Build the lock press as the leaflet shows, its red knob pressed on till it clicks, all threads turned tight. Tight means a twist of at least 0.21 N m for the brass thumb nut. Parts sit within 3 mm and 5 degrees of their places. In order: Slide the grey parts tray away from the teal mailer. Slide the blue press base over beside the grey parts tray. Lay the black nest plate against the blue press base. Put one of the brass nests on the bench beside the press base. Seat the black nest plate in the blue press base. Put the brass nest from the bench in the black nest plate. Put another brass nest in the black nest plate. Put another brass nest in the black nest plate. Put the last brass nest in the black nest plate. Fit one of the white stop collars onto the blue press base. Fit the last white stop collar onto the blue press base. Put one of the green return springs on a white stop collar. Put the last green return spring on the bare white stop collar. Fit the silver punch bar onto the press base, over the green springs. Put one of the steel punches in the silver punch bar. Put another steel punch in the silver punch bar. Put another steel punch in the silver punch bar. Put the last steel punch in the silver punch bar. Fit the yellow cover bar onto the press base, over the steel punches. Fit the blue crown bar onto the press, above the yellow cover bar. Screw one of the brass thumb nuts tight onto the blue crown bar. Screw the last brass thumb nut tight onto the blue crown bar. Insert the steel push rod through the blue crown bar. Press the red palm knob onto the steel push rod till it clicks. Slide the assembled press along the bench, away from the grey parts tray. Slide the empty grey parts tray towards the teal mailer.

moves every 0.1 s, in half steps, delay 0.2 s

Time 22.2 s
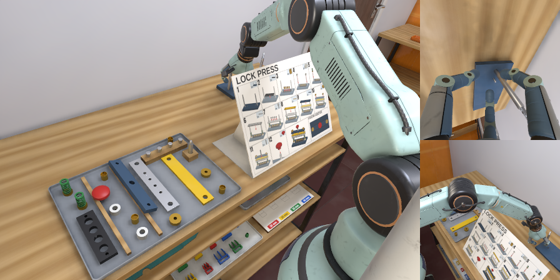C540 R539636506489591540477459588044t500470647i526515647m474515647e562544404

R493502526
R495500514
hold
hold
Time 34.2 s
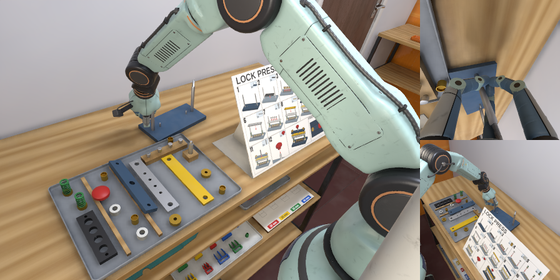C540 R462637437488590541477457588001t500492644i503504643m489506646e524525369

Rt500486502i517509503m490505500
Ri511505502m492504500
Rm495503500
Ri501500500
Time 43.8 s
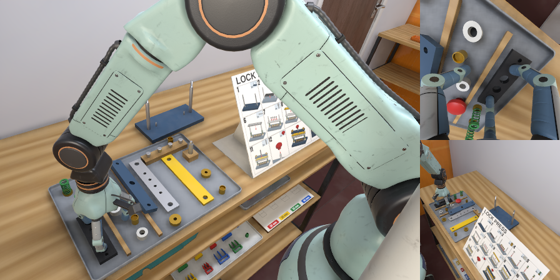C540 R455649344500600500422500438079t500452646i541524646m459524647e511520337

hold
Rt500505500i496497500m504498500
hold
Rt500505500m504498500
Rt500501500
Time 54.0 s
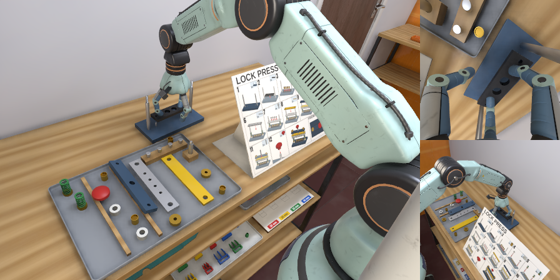C540 R487633445499600501431499572069t500464647i539523647m460523647e535527382

R547494415499464499500t500500499i496497499m504497499
R548506411499462499500t500499498i491495498m509495498
R548510411499462499500t500503498i487493498m513493498
R549512412499464499500t500503501i497499501m503499501
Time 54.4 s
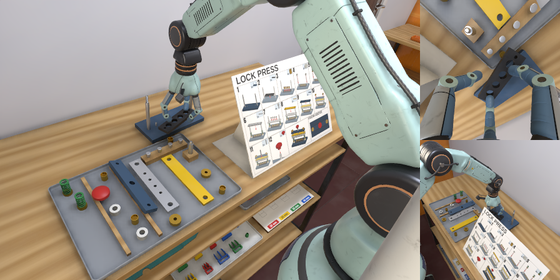C540 R496629428499600501415499553060t500473646i537521646m462521646e541512372

R548514414499464499500i492495502m508495502
R548514411499462499500t500502501i492495501m508495501
R548512411499462499500i490494500m510494500
R548512411499462499500t500503499i498499499m502499499
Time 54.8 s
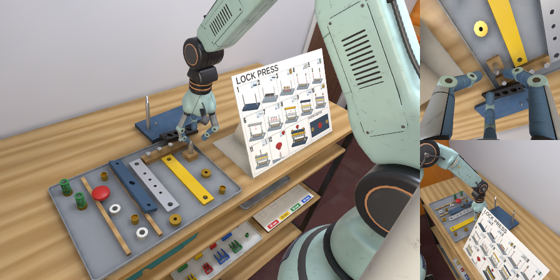C540 R506632409499600501404499527044t500476646i528516647m471516647e546503363

R547512415500464500500t500506499i495497498m505497498
R547512415500464500500t500501500i499499500m502499500
R541512424499468499500t500502500i494497499m506497499
R534510439499474499500t500497501i499499501m502499501
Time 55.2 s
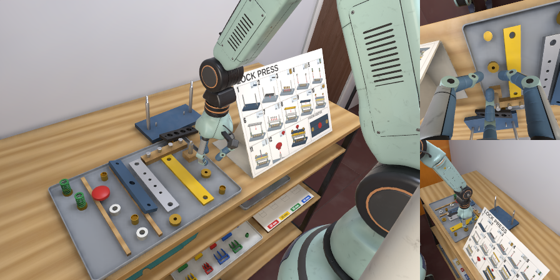C540 R517634390499600501400499499029t500481646i521512645m479512645e550497355

R522506458499482499500t500501500i498499500m501499500
R512502478t500498501i501501501m499500501
R504500496499498499500
R500500500
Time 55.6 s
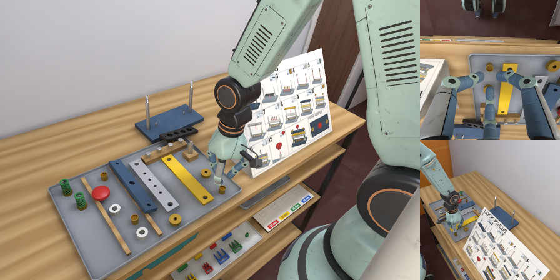C540 R523636378499600500402500481026t500480646i518511646m481511646e552495352

R500500500500500500500t500499500
hold
R500500500
hold
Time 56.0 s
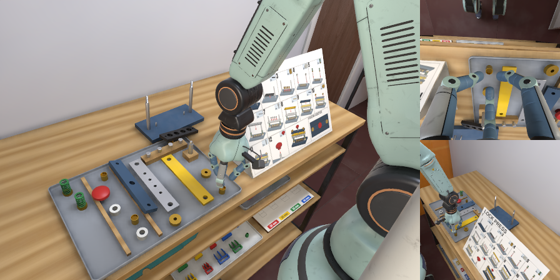C540 R523636378500600500402500481028t500478647i519511646m481511647e552495352

hold
R500514500
R501528501
R500540503
R499542501
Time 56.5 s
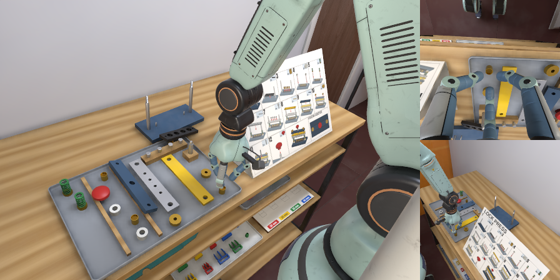C540 R523638378500600500402500481028t500478647i519511646m481511647e550496354

R500536500
R500524500
R500510500500500500500
hold
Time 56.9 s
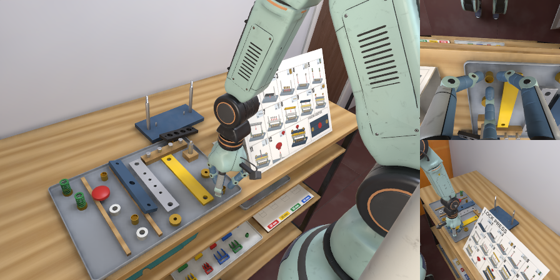C540 R523646378500600500402500481028t500478647i519511646m481511647e544501359

R501500499
Rt500505500i496497500m504498500
hold
Rt500505500i496497500m504498500
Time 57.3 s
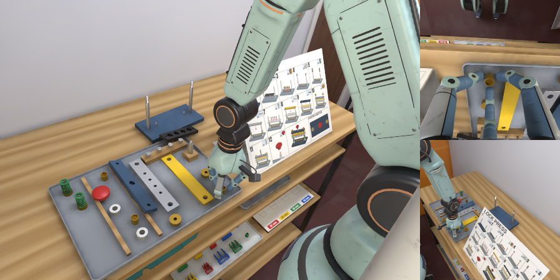C540 R523647378500600500402500481028t500478647i519511646m481511647e544501359

Rt500505500i496498500m505498500
Rt500505500i496498500m504498500
Rt500505500i496498500m505497500
Rt500502498i497498498m503498498
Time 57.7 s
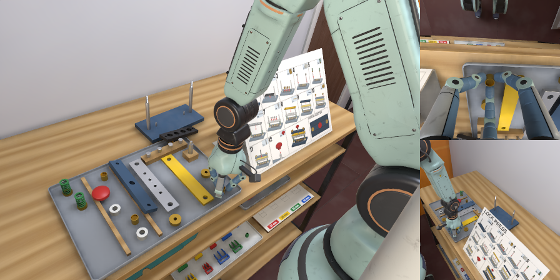C540 R523647378500600500402500481016t500485647i514508647m486508647e544501359

Rt500504497i494496496m506496496
hold
Ri495497497m506497497
Ri495498498
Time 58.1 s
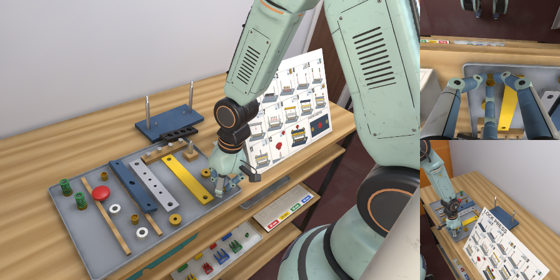C540 R523647378500600500402500481014t500486646i513507646m487508647e544501359

Rt500503499i496499499m504498498
hold
R499498501i496498498
R499482501
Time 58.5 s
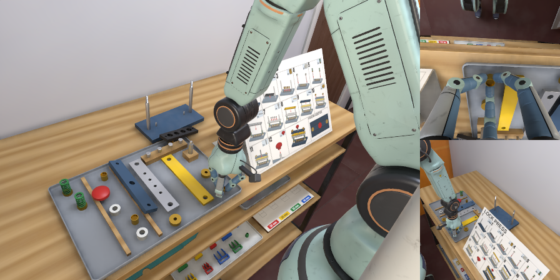C540 R523647378500600500402500481015t500486646i513508647m487508646e544501359

R499462501
R493442510
R484432523
R468436544500498500500
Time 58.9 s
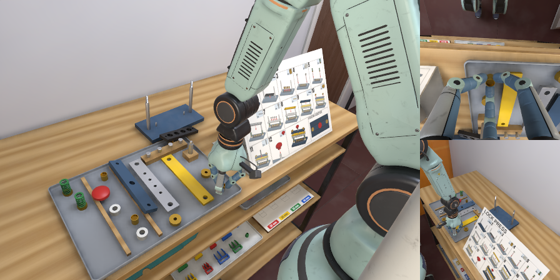C540 R523642378500600500402500481015t500486647i513507646m486508647e549497354

R452450562
R443472575500496500500
R440488581
R438496584500498500500
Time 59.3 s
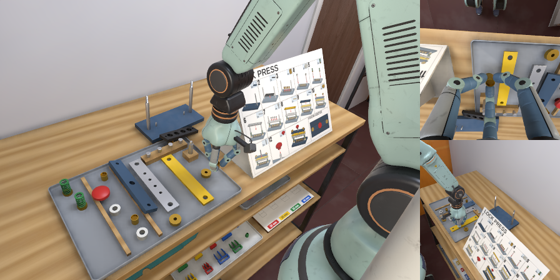C540 R515629389500600500402500480015t500486647i513507646m486508647e551496354

R439498582501498499500
R439500582503496500500
R439502582501496501500t500504499i495498498m505498498
R439502582t500504498i495497497m506497497
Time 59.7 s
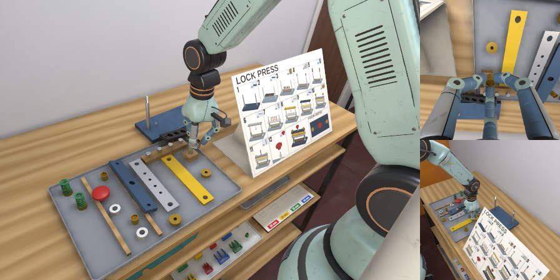C540 R502628407501600500403501477015t500486647i513507646m486508647e543504363

R439500582501496501500
R439500582t500504498
R441502584501498501500
R442506582501496501500i496498499
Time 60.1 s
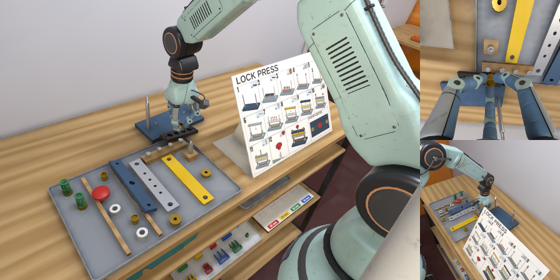C540 R489628425500600500403500475014t500486646i513507646m487508646e536517373

R445514577i495498498
R455530559503498500500
R470542540i494497497
R484546521
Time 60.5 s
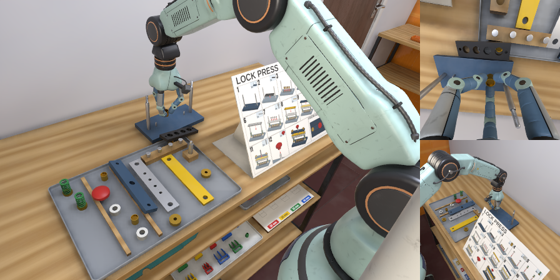C540 R477630442501600500404501473014t500486646i513508646m487508646e529535382

R496542507
R499524501
hold
hold
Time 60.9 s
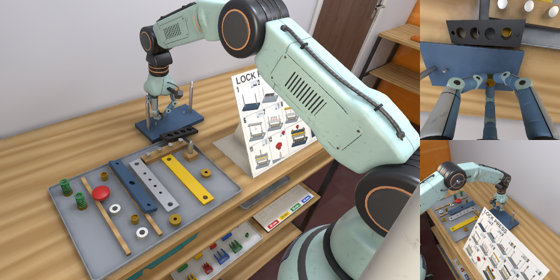C540 R474639446501600500404501472014t500486646i513507646m487508646e527543385

hold
hold
R500484500
R500462500
R500436500
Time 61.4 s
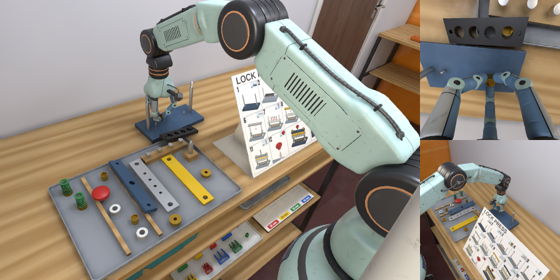C540 R474640446501600501404501472014t500486646i513507646m487508646e527542385

R500418500
R499404499
R498402496
R491412489500502500500
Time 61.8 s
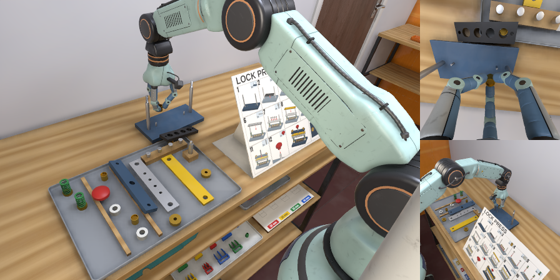C540 R474625446501600501404501473014t500486646i513507646m487508646e529535382

R482426481500504500500
R473456470499506499500
R464486459499508499500
R455518449500508500500
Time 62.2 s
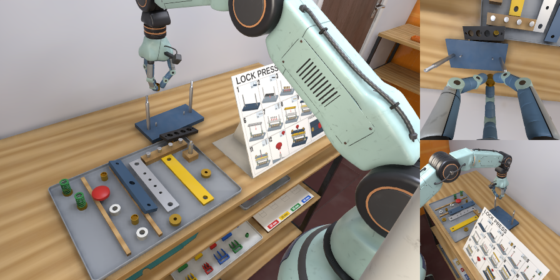C540 R471607443500600501403501475014t500486646i513507646m487508646e529529378

R450544442499510501500
R453564444497510500500
R456576450499510499500
R465586461500508500500
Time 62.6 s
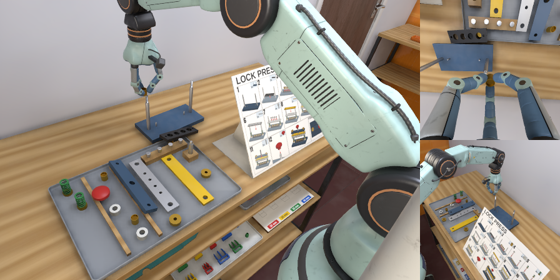C540 R461612431501600501402501481014t500486646i513507646m487508646e523531374

R474588472
R485590481499502501500
R491588489499502501500
R494568495
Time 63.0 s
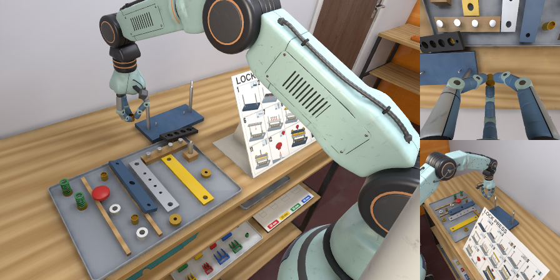C540 R454631423501600500401501486014t500486646i513507646m487508646e517539373

R497550497
R500524500
hold
hold
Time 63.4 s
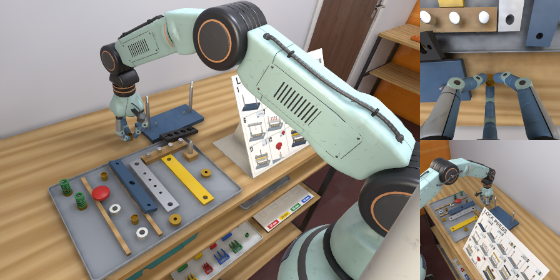C540 R453644422501600500401501487014t500486646i513507646m487508646e515544374

hold
R500500500
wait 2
R500508500501500499500
R500516500
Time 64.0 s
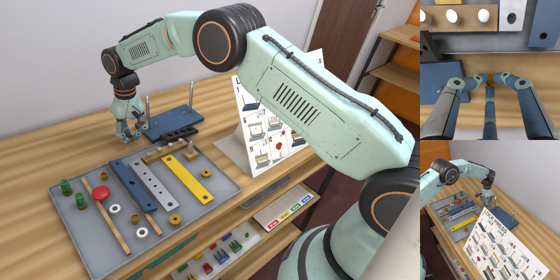C540 R453645422501600500401500487014t500486646i513507646m487508646e515545374

R500516500
R500512500
hold
R500502500
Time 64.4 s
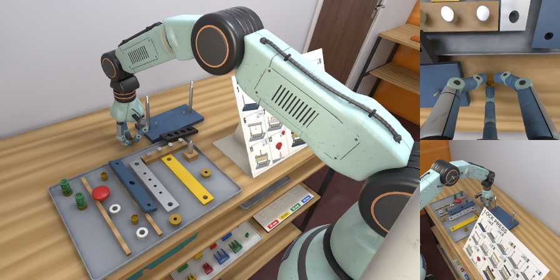C540 R453648423501600500401501487014t500486646i513507646m487508646e515546374

hold
R500500500500502500500
hold
hold
Rt500503498i496498498m504498498
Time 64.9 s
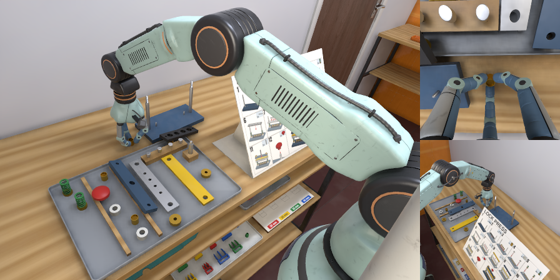C540 R453648423501600500401501487014t500486646i513507646m487508646e515547374

Rt500501500i499499500m501499500
Rt500499500i501501500m499501500
Rt500497500i503502500m497502500
Rt500495500i504503500m496503500
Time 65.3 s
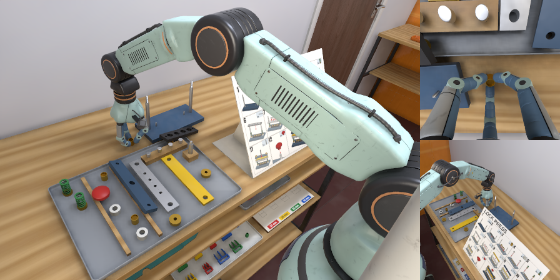C540 R453648423501600500401501487016t500485647i514508647m486508647e515547374

Rt500492500i506504500m494504500
Ri504503500m496502500
hold
hold
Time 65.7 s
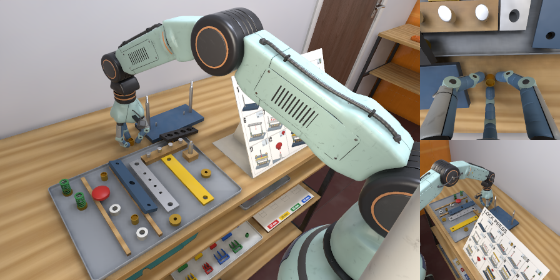C540 R453648423501600500401501487027t500479647i518511646m481511647e515547374

Ri501500500
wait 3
R500498500
R500484500
R500464500
R501444499
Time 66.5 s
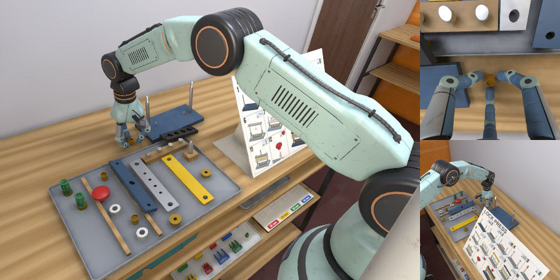C540 R453648423501600500401501487031t500476647i520512646m480512647e515547374

R504432498500502500500
R517426496499506501500
R529424494497510500500t500494500i505503500m494503500
R546434493496518502500t500482500i516509500m484509500
